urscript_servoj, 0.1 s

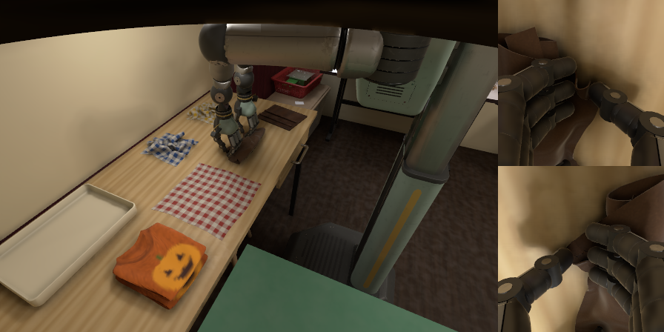R joints 90 11 -124 83 -57 5 -15, 530 -71 801, -2 -1 -100, -100 4 2, 12, tips 0 -16 145, 23 13 147, 0 14 147, -23 14 147. L joints 90 12 -124 81 -57 9 -22, 534 79 801, -6 0 -100, 100 -4 -6, 11, tips 0 16 145, 23 -13 146, 0 -13 147, -23 -13 146. Torso joints 766. Base. Camera 92 842 1446, 32 -70 -64, -91 -42 1
servoj([1.5751, 0.1990, -2.1558, 1.4481, -1.0017, 0.0874, -0.2672]) # right
rq_move(230) # right
set_thumb([0.000, -0.016, 0.145]) # right
set_index([0.023, 0.013, 0.147]) # right
set_middle([0.000, 0.014, 0.147]) # right
set_ring([-0.023, 0.014, 0.147]) # right
servoj([1.5773, 0.2029, -2.1696, 1.4071, -0.9953, 0.1526, -0.3809]) # left
rq_move(232) # left
set_thumb([0.000, 0.016, 0.145]) # left
set_index([0.023, -0.013, 0.146]) # left
set_middle([0.000, -0.013, 0.147]) # left
set_ring([-0.023, -0.013, 0.146]) # left
set_torso([0.766])
set_base([0.000, 0.000, 0.0000])

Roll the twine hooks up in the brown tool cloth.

servoj([1.5737, 0.1992, -2.1555, 1.4539, -1.0022, 0.0816, -0.2622]) # right
rq_move(240) # right
set_thumb([0.000, -0.010, 0.143]) # right
set_index([0.023, 0.009, 0.146]) # right
set_middle([0.000, 0.011, 0.146]) # right
set_ring([-0.023, 0.011, 0.146]) # right
servoj([1.5762, 0.2055, -2.1692, 1.4143, -0.9946, 0.1470, -0.3769]) # left
rq_move(241) # left
set_thumb([0.000, 0.011, 0.143]) # left
set_index([0.023, -0.010, 0.145]) # left
set_middle([0.000, -0.010, 0.146]) # left
set_ring([-0.023, -0.011, 0.145]) # left
set_base([0.000, 0.000, 0.0001])
